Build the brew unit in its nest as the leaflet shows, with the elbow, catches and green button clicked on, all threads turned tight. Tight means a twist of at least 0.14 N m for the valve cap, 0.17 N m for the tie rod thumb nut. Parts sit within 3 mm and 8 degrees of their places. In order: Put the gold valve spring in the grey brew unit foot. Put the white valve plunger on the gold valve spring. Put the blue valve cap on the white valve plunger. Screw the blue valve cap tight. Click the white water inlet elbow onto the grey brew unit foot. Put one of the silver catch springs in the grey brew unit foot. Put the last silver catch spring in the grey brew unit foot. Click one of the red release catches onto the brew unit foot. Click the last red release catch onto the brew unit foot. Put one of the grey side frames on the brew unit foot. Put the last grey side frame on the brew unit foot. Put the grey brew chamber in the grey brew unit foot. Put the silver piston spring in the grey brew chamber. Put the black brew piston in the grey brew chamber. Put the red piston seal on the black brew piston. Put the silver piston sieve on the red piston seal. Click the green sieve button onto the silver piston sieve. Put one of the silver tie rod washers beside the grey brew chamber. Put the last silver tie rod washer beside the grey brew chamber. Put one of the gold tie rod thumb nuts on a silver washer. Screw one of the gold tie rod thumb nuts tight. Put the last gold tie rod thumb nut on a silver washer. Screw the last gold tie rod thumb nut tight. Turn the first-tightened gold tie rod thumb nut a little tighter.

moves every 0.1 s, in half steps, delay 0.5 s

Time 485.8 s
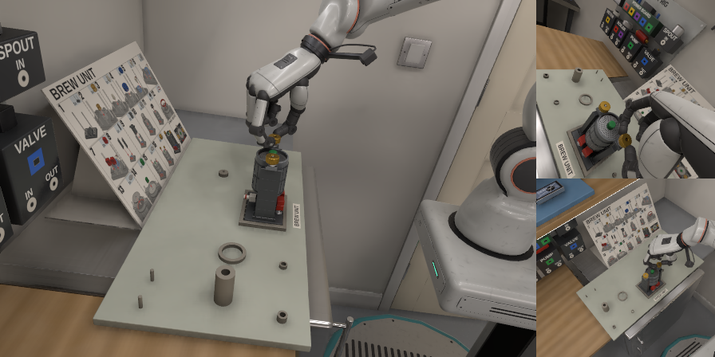C530 R514583428500600501411500454000t511550654i538580656m509563598r486558588l469558580e630481412

Rt510506497i495495497
Rt509507497i496494497
Rt508508497
Rt504500499i498501499
Rt502497499i499504499
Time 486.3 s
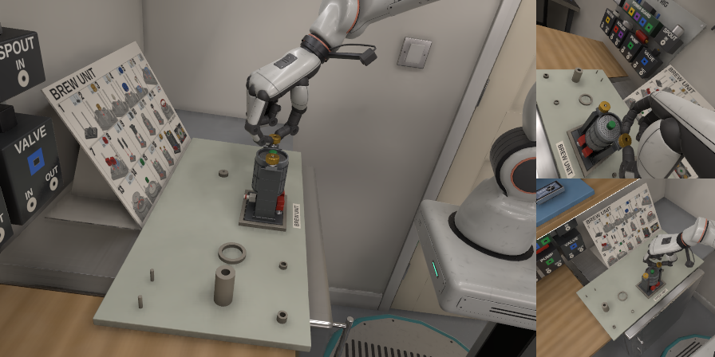C530 R514583428500600501411500454006t517546655i531583657m509563598r486558588l469558580e630481412

Rt501496500i500505500
Rt497498500i503503500
Rt491501500i508500500
Rt487504500i512496500
Rt488506500i512494500
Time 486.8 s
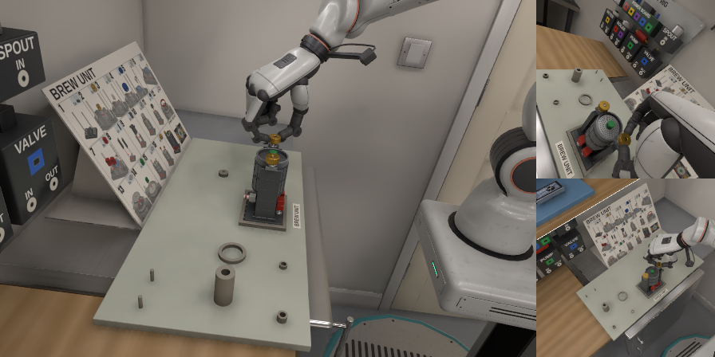C530 R514583428500600500411500454010t524543654i525586656m509563598r486558588l469558580e630481412

Rt494506500i506494500
Rt501508499i500493499
Rt505509498i495491497
Rt507507498i495493497
hold
